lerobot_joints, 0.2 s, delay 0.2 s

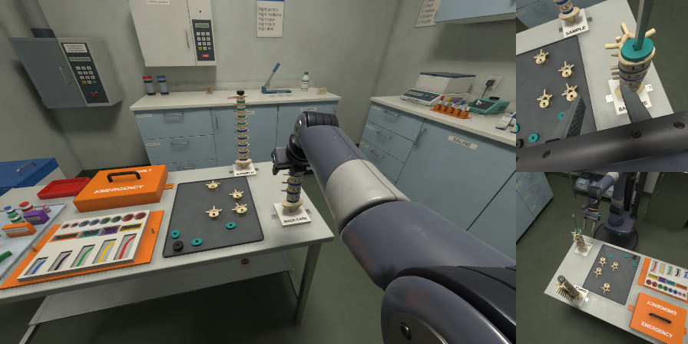R joints 10 -1 87 7 55 -12, 500 -53 234, 64 -1 -77, -1 -100 0, 52. Torso joints 232. Base. Head -12 32. Camera 27 134 540, 83 -18 -53, -21 -98 0
{"j1.pos": 10.0, "j2.pos": -0.8, "j3.pos": 86.6, "j4.pos": 7.3, "j5.pos": 55.1, "j6.pos": -11.6, "grip.pos": 47, "t1.pos": 232.2, "forward.pos": 0.0, "left.pos": 0.0, "turn_left.pos": 0.0, "pan.pos": -12.4, "tilt.pos": 32.0}

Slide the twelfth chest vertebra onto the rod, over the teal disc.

{"j1.pos": -4.0, "j2.pos": 4.6, "j3.pos": 90.2, "j4.pos": -4.5, "j5.pos": 45.7, "j6.pos": 6.9, "grip.pos": 47, "t1.pos": 232.2, "forward.pos": 0.0, "left.pos": 0.0, "turn_left.pos": 0.0, "pan.pos": -12.4, "tilt.pos": 32.0}
